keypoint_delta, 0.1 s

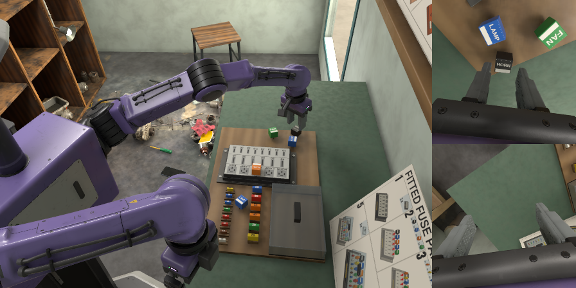R -79 612 299, 0 100 0, 48 0 88, 94. L 226 827 952, 12 99 11, -67 0 74, 40. Base. Camera 905, -5 69 72, 100 7 0

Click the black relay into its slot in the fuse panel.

R500500499 L501507501502500500503499501 B500500500
